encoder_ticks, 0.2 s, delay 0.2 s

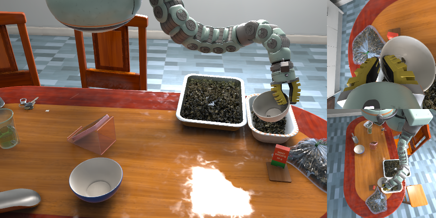R joints 45 14 -24 19 -61 -30 -130, 667 -281 179, 22 -57 -79, -97 -9 -21, 6. Torso joints 605. Camera 337 -1132 736, -6 81 -58, 100 8 0
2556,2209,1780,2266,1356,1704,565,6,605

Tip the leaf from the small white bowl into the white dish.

2521,2184,1730,2296,1362,1726,650,0,604
